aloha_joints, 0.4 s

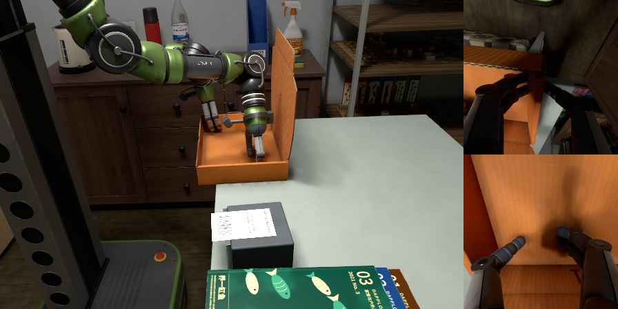R joints -29 21 56 -37 -92 -65, 528 -53 19, 2 1 -100, -14 99 0, 49, tips 0 -34 145, 12 33 146, -12 33 147. L joints -23 -10 95 -37 -93 -59, 407 161 27, 21 -5 -98, -5 100 -6, 17, tips 0 9 143, 12 -26 146, -12 -24 146. Torso joints 748. Base. Camera 488 -889 526, -3 86 -51, 100 1 -4
[-0.398, -0.178, 1.665, -0.654, -1.619, -1.033, 0.13, 0.000, 0.009, 0.143, 0.012, -0.026, 0.146, -0.012, -0.024, 0.146, -0.498, 0.367, 0.984, -0.650, -1.609, -1.139, 0.39, 0.000, -0.034, 0.145, 0.012, 0.033, 0.146, -0.012, 0.033, 0.147, 0.748, 0.000, 0.000, 0.000]

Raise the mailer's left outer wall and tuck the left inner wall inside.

[-0.358, -0.192, 1.690, -0.621, -1.591, -1.058, 0.01, 0.000, -0.010, 0.133, 0.012, -0.006, 0.139, -0.012, -0.003, 0.138, -0.500, 0.372, 0.933, -0.653, -1.569, -1.105, 0.51, 0.000, -0.040, 0.146, 0.012, 0.051, 0.148, -0.012, 0.033, 0.147, 0.747, 0.000, 0.000, 0.000]
